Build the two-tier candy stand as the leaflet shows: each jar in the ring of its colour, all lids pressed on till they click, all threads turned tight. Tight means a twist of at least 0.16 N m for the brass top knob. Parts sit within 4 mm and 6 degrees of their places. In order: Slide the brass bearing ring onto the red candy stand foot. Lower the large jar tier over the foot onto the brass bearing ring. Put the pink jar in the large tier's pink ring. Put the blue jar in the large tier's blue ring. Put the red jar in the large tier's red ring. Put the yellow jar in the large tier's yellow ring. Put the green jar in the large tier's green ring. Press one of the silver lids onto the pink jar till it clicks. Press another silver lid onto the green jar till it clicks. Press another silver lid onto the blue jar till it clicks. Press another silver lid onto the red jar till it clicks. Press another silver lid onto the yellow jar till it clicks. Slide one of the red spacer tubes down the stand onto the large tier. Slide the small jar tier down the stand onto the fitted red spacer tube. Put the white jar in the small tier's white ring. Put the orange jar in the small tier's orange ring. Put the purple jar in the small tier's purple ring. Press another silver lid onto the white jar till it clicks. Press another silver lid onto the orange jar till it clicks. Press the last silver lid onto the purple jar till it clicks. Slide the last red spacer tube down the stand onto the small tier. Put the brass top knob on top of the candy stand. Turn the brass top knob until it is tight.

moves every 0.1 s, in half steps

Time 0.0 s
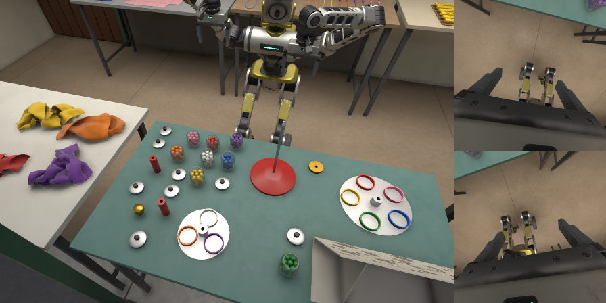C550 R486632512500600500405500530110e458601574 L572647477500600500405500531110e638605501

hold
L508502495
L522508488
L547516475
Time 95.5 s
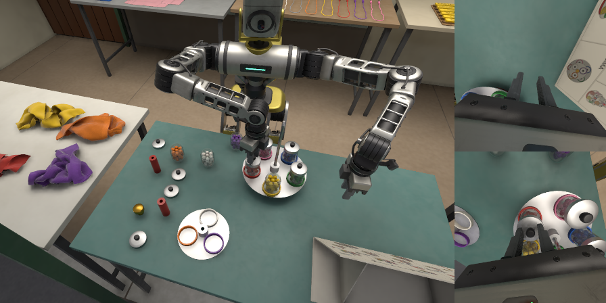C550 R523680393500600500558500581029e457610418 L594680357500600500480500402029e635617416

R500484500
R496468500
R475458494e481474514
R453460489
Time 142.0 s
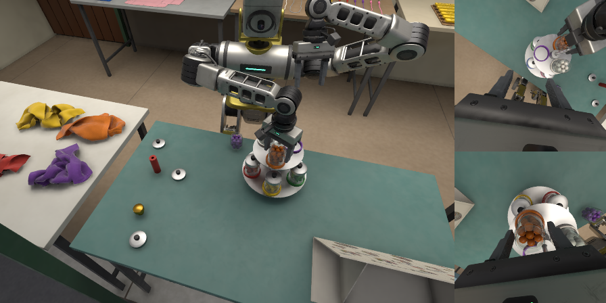C550 R540661382500600500425500566068e478605418 L566622420504594466401500488068e632591428

R500490500
R500474500e505482508
R500454500
R498436499
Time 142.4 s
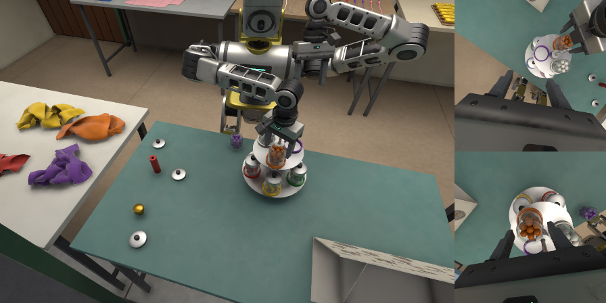C550 R540654382500600500425500566068e478602419 L566622420504594466401500488068e632591428

R489444488
R468472472
R443502471
R420526485
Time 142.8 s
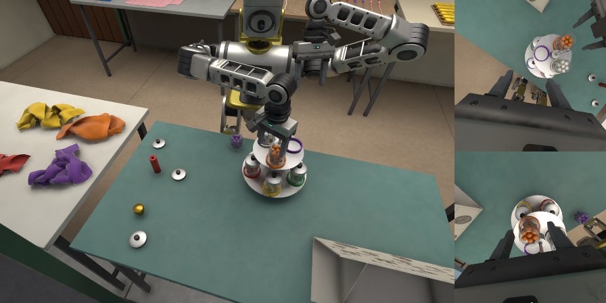C550 R531649377500600500425500566068e475600420 L566622420504594466401500488068e632591428

R409540509500500500473 L493506500501496498508
R408542529 L484514499503490499500
R409540539e398502523 L468528494507484500500
R412538546 L452544490511474502500
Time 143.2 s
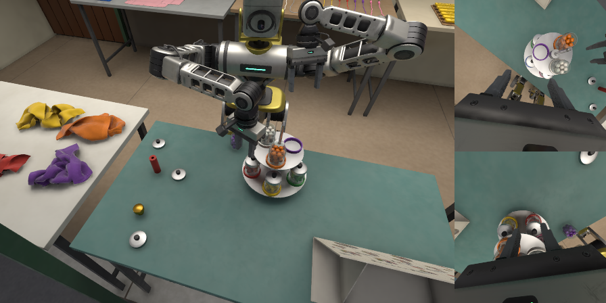C550 R512658384500600500425501566041e454601422 L561626420507595470402501479076e628589425

R412536548 L440554490514468504500
R413538551 L433558493514466504500e437484465
R415536552 L432560495513464506500e433486467
R413536554 L432560499512464508500e434494465
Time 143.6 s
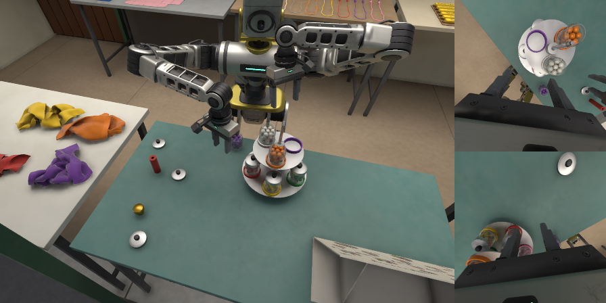C550 R493666395501600500425501566041e434604431 L546639418510598482411501454076e614585418

R415536552 L431560504513466509500e436500466
R415538552 L433560509512466510500
R413536551 L432560514511464509500
R413536551e435526577 L433560519510464511500
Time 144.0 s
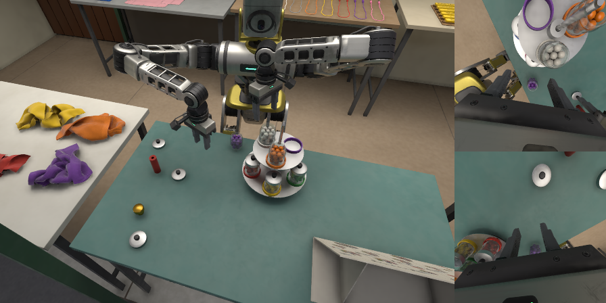C550 R474674406501600500425501566041e417610445 L532652421507600494426501433076e600586411

R415536552 L436560526510466511500
R415536552 L438558534509466513500
R413538554 L439560537509464513500e443506490
R412538553 L443564537509464513500e447506490
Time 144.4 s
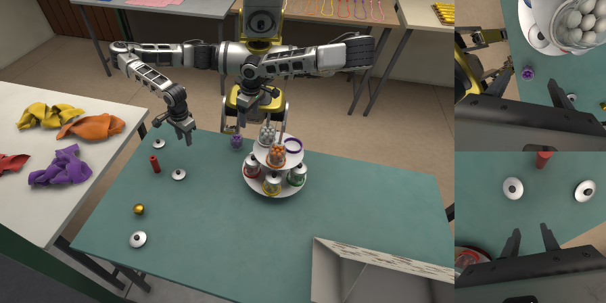C550 R456682418501600500425501566041e405618465 L518665428499600501446501416076e586588407

R413536551 L450568534508466514500e449512491
R415536552 L457572530506466516500
R415538552 L467574522505466515500
R415540552499500502500 L476570515504468512500
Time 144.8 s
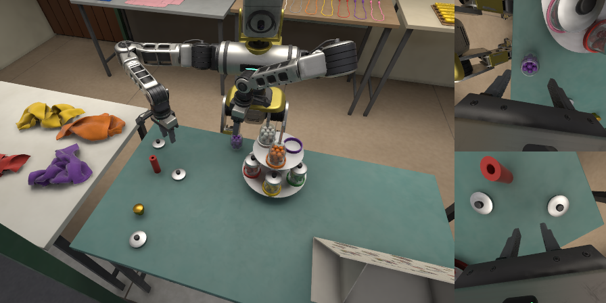C550 R438690429501600500425501566041e400629488 L510681434489599504469500405076e575591406

R419540548 L485558509504476509500
R430538543 L493542503502484508500
R446532532 L498524499501490506500
R465526521
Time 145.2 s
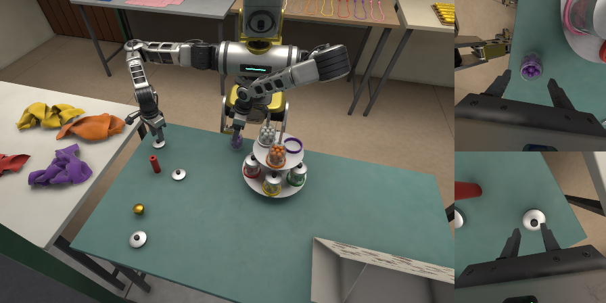C550 R424698438501600499425501566041e403636506 L508689434483598504480501402076e571594405

R482518510
L500500500
hold
hold
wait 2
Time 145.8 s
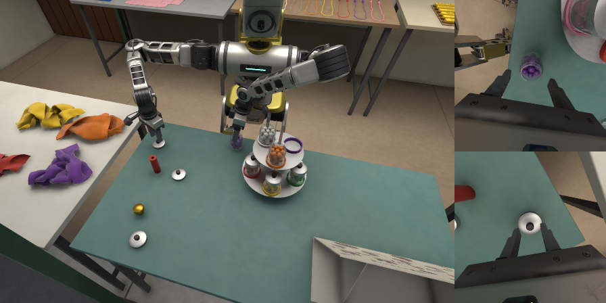C550 R423699438500600499425501566041e403637508 L508689434483598504480501402076e571594405

L500514500
L500530500497500501500
L500544500e471510501
L502548501e471516498
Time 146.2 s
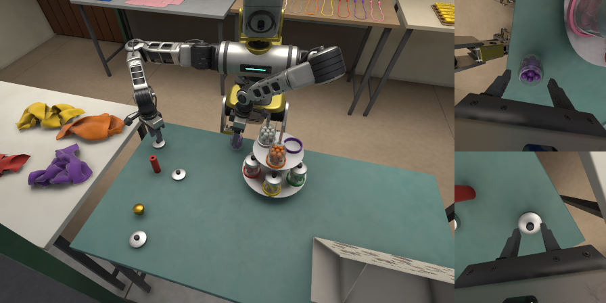C550 R423699438500600499425501566041e403637508 L508694434483599503479500402076e567595405

L502540501e476518497
L500528500e485512498
R499500502 L500514500
L500504500
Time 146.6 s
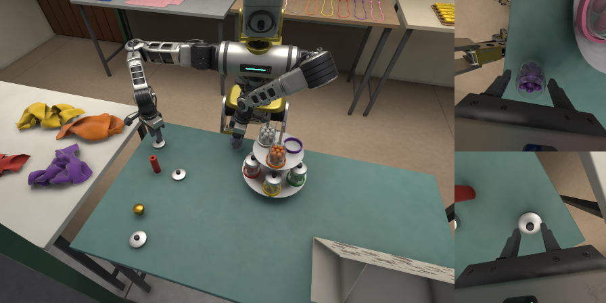C550 R423699438500600499425501566041e403637508 L509701434483598503480500402076e563598405

hold
L500500500500500500475
L500500500
hold
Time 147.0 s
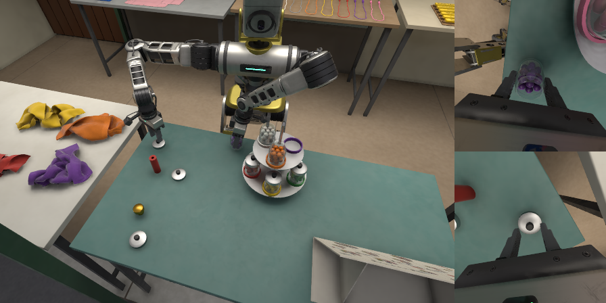C550 R423699438500600499425501566041e403637508 L509701434483599503480500402055e563598405

hold
hold
L500500500500500500494
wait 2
L500482500
L500462500
L500434500
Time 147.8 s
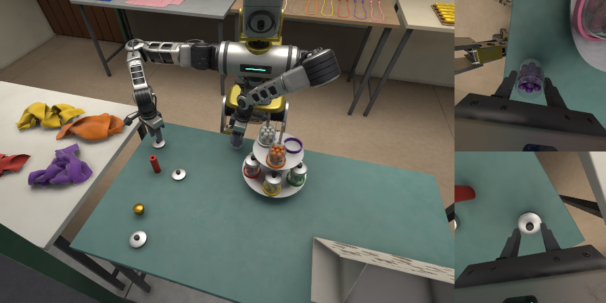C550 R423699438500600499425501566041e403637508 L509697435483598503480500402055e565596405

L501412498
L503398499
L506396499
L518398495
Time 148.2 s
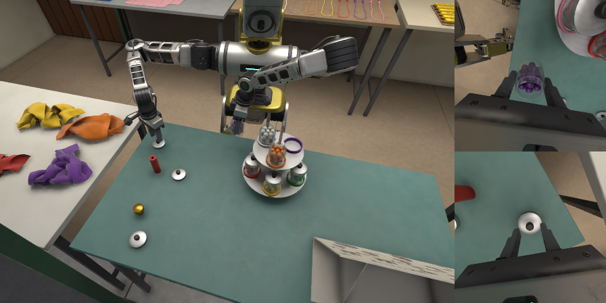C550 R423699438500600499425501566041e403637508 L509677434483598503480499402055e577588407

L531402489e576474518
L550412482e588482518
L566426478e600494518
L582446472e609510519
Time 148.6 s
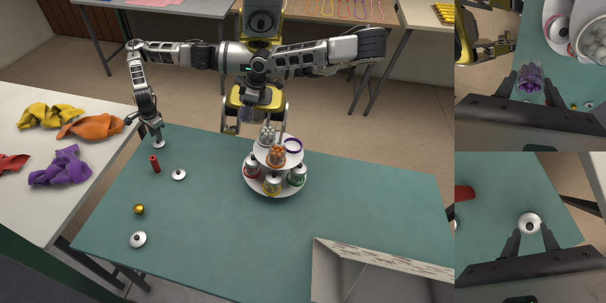C550 R423699438500600499425501566041e403637508 L519657431483598503480499402055e596585411

L591464468e614524523
L596480464e614536525
L598492461e610544532
L599496456e604552538
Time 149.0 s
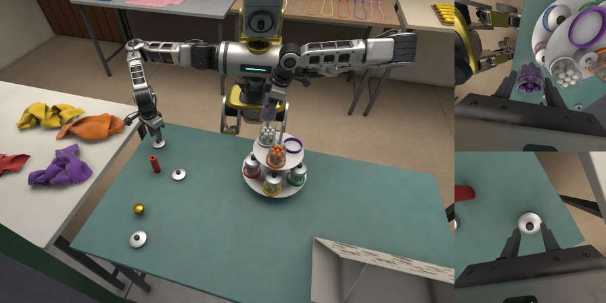C550 R423699438500600499425501566041e403637508 L540652423482598503479500402055e621592417

L593496450e591556539
L580498437e569550532
Re499504497 L563498424e544540521
L531500418e510520499
